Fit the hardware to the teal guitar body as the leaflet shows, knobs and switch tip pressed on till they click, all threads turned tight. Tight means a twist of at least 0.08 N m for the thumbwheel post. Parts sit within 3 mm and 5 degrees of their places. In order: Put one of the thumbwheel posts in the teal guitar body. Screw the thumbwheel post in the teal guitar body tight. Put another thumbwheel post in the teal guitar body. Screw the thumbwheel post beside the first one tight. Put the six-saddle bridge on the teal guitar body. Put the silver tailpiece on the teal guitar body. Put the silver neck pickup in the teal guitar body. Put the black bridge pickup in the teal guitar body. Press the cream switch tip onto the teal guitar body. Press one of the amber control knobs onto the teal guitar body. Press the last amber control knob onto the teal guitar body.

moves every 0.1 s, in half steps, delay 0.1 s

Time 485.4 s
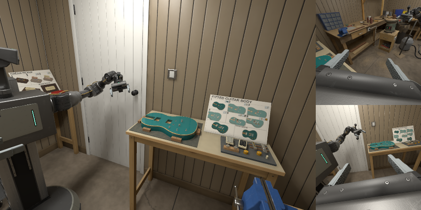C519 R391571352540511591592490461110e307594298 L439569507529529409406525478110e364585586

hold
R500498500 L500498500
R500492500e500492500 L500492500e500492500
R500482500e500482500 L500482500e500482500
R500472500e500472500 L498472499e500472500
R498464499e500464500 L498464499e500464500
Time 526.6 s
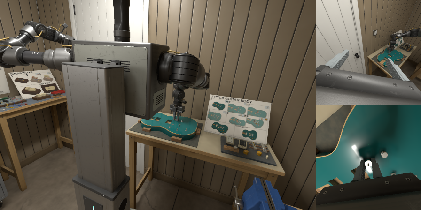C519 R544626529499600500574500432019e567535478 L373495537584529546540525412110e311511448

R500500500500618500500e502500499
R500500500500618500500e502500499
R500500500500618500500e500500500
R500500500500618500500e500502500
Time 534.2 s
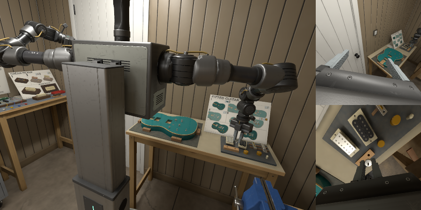C519 R627617450500600500562500422019e621514399 L373495537584529546540525412110e311511448

R426490555498434499500e494486561
R405498568500422500500e490488578
R396500574499418502500
R391500577499416502500
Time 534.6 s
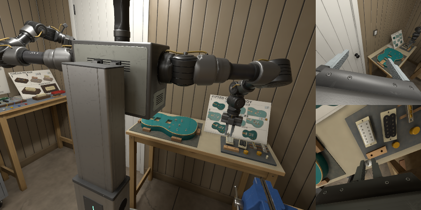C519 R614613460501600500588499453019e620511409 L373495537584529546540525412110e311511448

R389500576500414500500
R389500574502416501500
R391500575502418501500e460494605
R391498575499418502500e448492612
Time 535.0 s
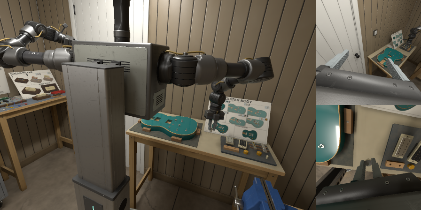C519 R593613474501600500600499508019e615511428 L373495537584529546540525412110e311511449

R389498576500416500500e439490614
R389500574500416500500
R389500576502416501500
R390500572500418500500
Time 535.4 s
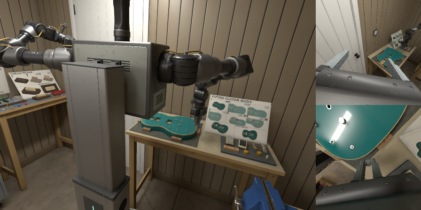C519 R571613489501600500580500560019e604509450 L373495537584529546540525412110e311511448

R392498571500418500500
R400500567500416500500
R410500559500418500500
R428500547500424500500e428490553
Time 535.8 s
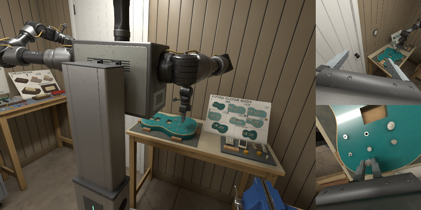C519 R553613501501600500542500591019e587509468 L373495537584529546540525412110e311511448

R443502537502432501500e437488541
R462508525502448501500e455496528
R477518515499466502500
R492528506499482502500
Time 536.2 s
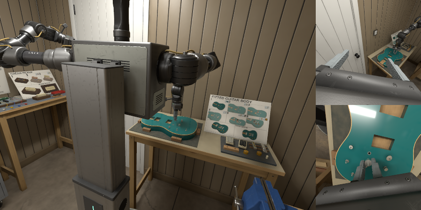C519 R538614511501600501490499599019e575508477 L373495537584529546540524412110e311511448

R499532502
R500524500
R500514500
R500506500
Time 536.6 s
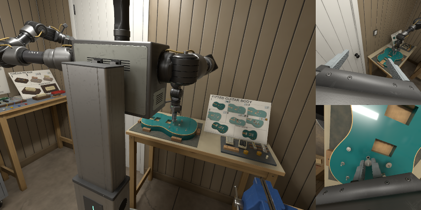C519 R537619512500600500482500598019e573512478 L373495537584529546540525412110e311510448

hold
hold
hold
R500502500
R501506498501500498500
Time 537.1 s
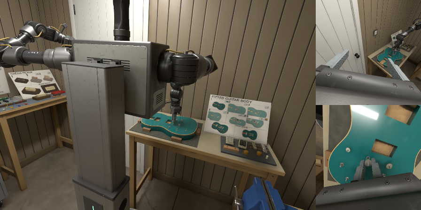C519 R537620512500600500482500598019e573512478 L373495537584529546540525412110e311510448

R501510498
R502512499
R502512501
R502512501
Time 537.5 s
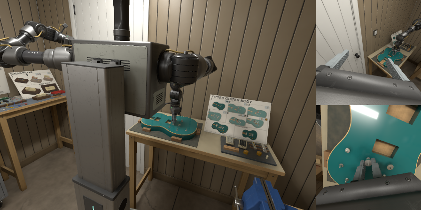C519 R537622511501600501482500598019e572513479 L373495537584529546540525412110e311510448

R500512500
R500510500
R500510500
R500508500
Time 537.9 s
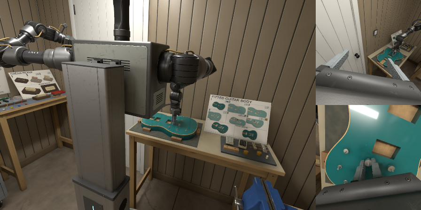C519 R537624512501600501482500598019e572515479 L373495537584529546540525412110e311510448

hold
hold
R500502500500506500500
R500502500500516500500
R500502500500540500500
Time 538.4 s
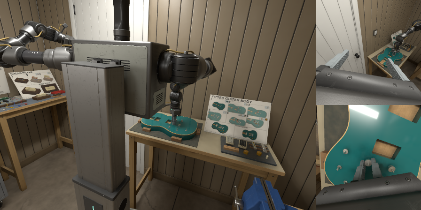C519 R537625512501600500483500598019e572516479 L373495537584529546540525412110e311510448

R500502500500566500500
R500502500500592500500
R500502500500608500500
R500502500500616500500
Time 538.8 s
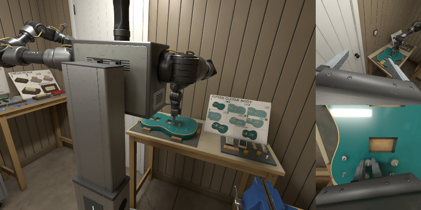C519 R537625511501600500522500598019e573519478 L373495537584529546540525412110e311510448

R500502500500618500500
R500502500500618500500
R499502502500620500500
R499502502500620500500e506528491
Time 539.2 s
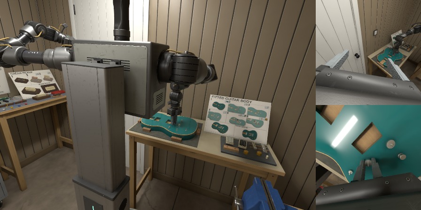C519 R537625511501600499584500555019e575525476 L373495537584529546540525412110e311510448

R499502502502622501500
R499502502502620501500
R501502502500620500500
R501502502500618500500e503508495
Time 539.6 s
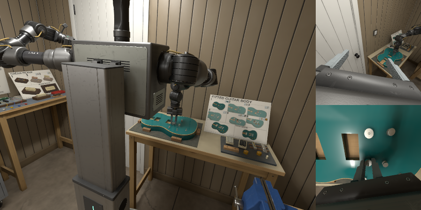C519 R537625511500600499598500478019e577530474 L373495537584529546540525412110e311511448

R501502502502620501500e502500499
R501502502502620501500e502496501
R502502501500620500500e503504497
R502502501500618500500e503506497
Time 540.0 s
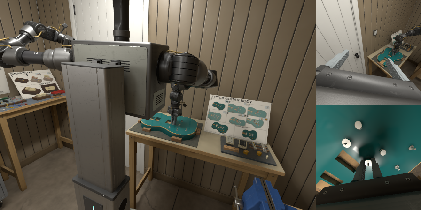C519 R537625511500600500561500421019e577531473 L373495537584529546540525412110e311511448

R502502501500620500500e500502500
R502502501500620500500e502500499
R502502501500620500500e500498500
R502502501500618500500
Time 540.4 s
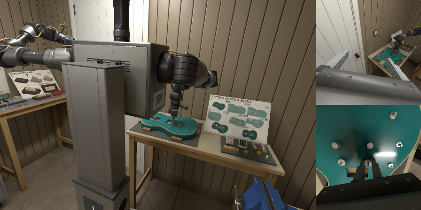C519 R537625512499600500477500403019e577532473 L373495537584529546540525412110e311511448

R502502501500618500500e500500500
R502502499500620500500
R502502499500614500500e499492504
R502502499500598500500
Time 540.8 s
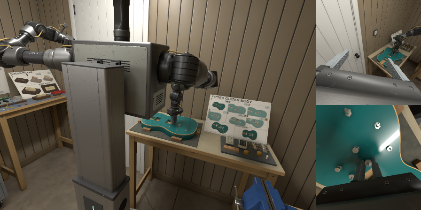C519 R537625512499600500420500440019e577532473 L373495537584529546540525412110e311511448

R502502499500572500500
R502502499500540500500
R501502498500516500500
hold
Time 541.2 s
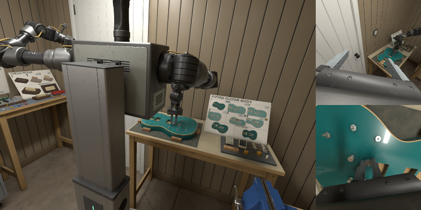C519 R537625512500600501400500497019e578533473 L373495537584529546540525412110e311511448

hold
R501502498500492500510
R501502498500482500509e497490505
R501502498500458500500
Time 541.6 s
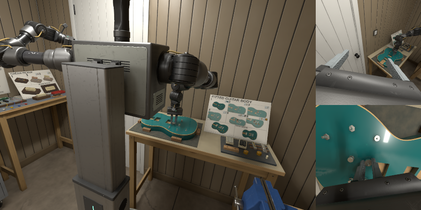C519 R537625512500600501400500498019e578533473 L373495537584529546540525412110e311511448

R500502500500432500500
R500500500500408500500
R500500500500392500500
R500500500500382500500e493470511
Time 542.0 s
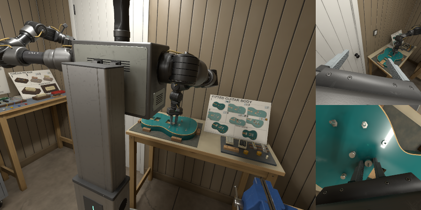C519 R537625512500600501409500459028e577530474 L373495537584529546540525412110e311511448

R500498500500380500500
R500498500500378500500
R500500500500380500500
R500500500500378500500e489470510
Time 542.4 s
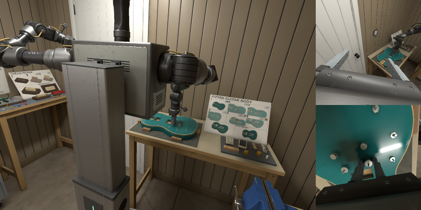C519 R537625512499600500465500406028e576525476 L373495537584529546540525412110e311511448

R501500498500380500500
R500498500500382500500e484468512
R500500500500380500500
R500498500500380500500
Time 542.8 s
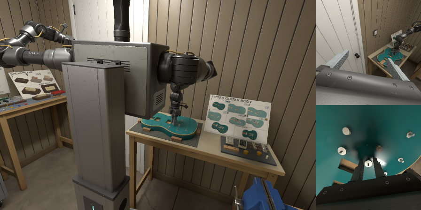C519 R537625511500600499544500410028e573519478 L373495537584529546540525412110e311511448

R501500498500378500500e493486502
R501500498500380500500e500502500
R502500501500380500500
R502500501500380500500e501500498
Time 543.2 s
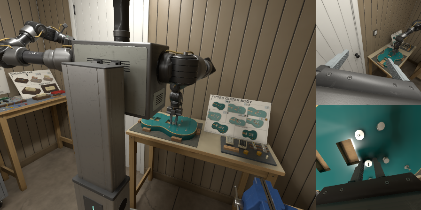C519 R537625511500600499595500469028e571516479 L373495537584529546540524412110e311511448

R500500500499380502500
R501500498499382502500e502502501
R500500500500380500500e500502500
R500500500500380500500e501500498
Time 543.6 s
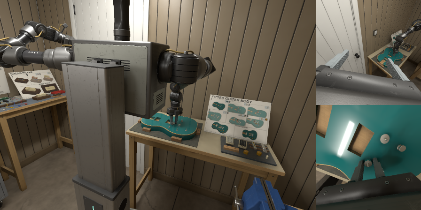C519 R537625511500600499588500548028e571515480 L373495537584529546540525412110e311511448

R500500500500380500500e500502500
R502500501500380500500e500500500
R500500500500384500500e505504495
R500498500500402500500 Le497494495
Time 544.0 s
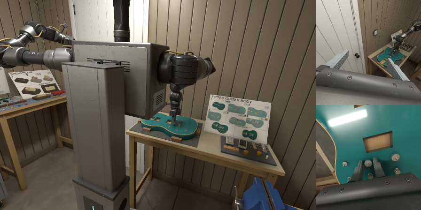C519 R537625511501600500527500596028e571516479 L373495537584529546540524412110e311511449

R501500498500426500481
R502498501500466500500
R500502500500500500500
R500500500500538500500
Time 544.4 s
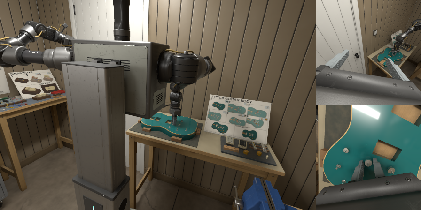C519 R537625511501600500476500597020e570514480 L373496537584529546540524412110e311510448

R500500500500566500500
R500500500500592500500
R500500500500610500500
R500500500500618500500
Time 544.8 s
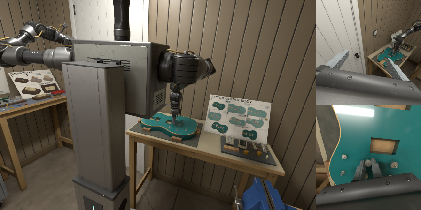C519 R537625511501600500514500599019e572517479 L373495537584529546540525412110e311510448

R500500500502620501500
R500500500502620501500
R500500500500620500500
R500500500500620500500
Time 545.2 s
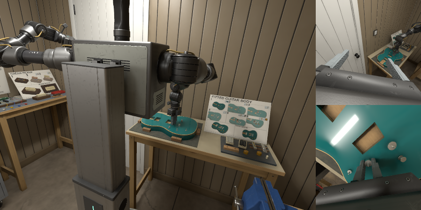C519 R537625511500600499580500560019e575524476 L373495537584529546540525412110e311510448

R499500502500620500500
R499500502500622500500
R501500502500620500500e506522491
R501500502500618500500
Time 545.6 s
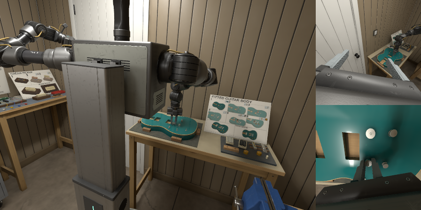C519 R537625511500600499598500482019e576530474 L373495537584529546540525412110e311510448

R502500501501620498500e503506497
R502500501501622498500
R502500501500620500500e502494501
R502500501500620500500
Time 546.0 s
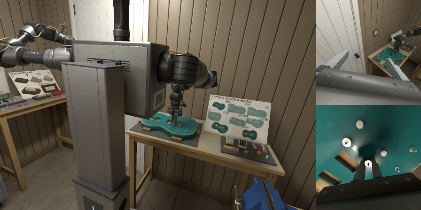C519 R537625511499600499556500417019e577532473 L373495537584529546540524412110e311510448

R502500501500618500500e502494501
R502500501500622500500e500502500
R502500501500620500500e499494502
R502500501500620500500e497498503
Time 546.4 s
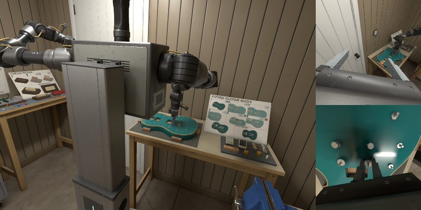C519 R537625512499600500479500402019e577532473 L373495537584529546540525412110e311511448

R502500501500620500500
R502500501500620500500e497498503
R502500499500616500500
R502500499500600500500e497492505
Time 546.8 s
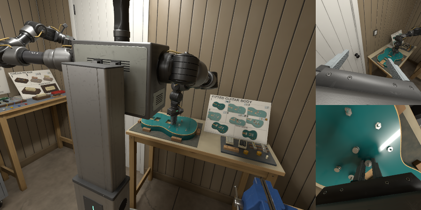C519 R537625512499600501415500447019e578533473 L373495537584529546540525412110e311511448

R502500499500574500500
R502500499500542500500
hold
hold
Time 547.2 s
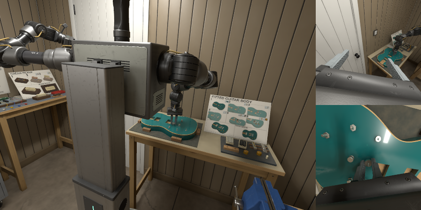C519 R537625512500600501400500498019e577532473 L373495537584529546540525412110e311511448

hold
R501500498500492500510
R501500498498482499509e497488505
R501500498498458499500
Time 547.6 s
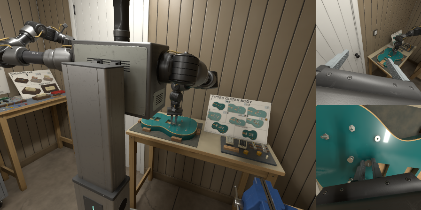C519 R537625512500600501400500497019e578533473 L373495537584529546540525412110e311511448

R501500498500432500500
R498500499500406500500
R500500500500390500500
R499498502500382500500e491468512
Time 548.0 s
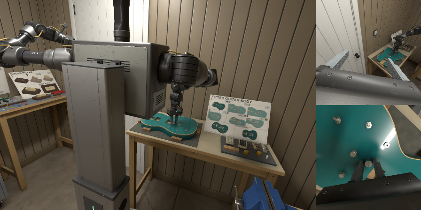C519 R537626511500600500413500450028e577530474 L373495537584529546540525412110e311511448

R500500500500382500500
R500498500500380500500
R501500498500380500500
R500498500500380500500e486468513
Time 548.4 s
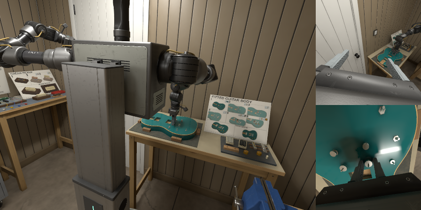C519 R537625512500600500475500403028e575524476 L373496537584529546540525412110e311510448

R500500500500378500500
R500500500500380500500
R500500500500380500500
R501500498500380500500e490484508
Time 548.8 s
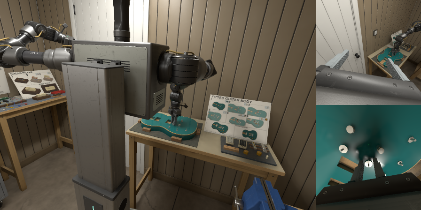C519 R537625512500600500544500410028e573518478 L373495537584529546540525412110e311511448

R502498499500380500500
R501500498500380500500e498498501
R500500500500380500500e500504500
R500500500500380500500
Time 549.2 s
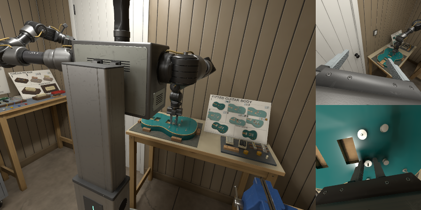C519 R537625511500600500598500479028e571515479 L373495537584529546540524412110e311511448

R500500500500378500500e500502500
R500498500500378500500e499502502
R500500500500380500500e502508501
R502500501500380500500e499504502
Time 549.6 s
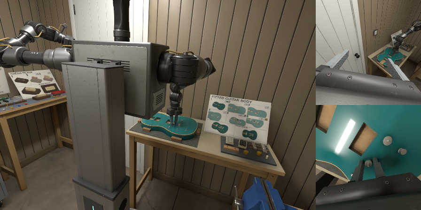C519 R537625511501600500582500557028e571516479 L373495537584529546540525412110e311511448

R500500500500382500500e500500500
R500500500500380500500e502504499
R500500500500384500500
R501500498500402500500e502504501
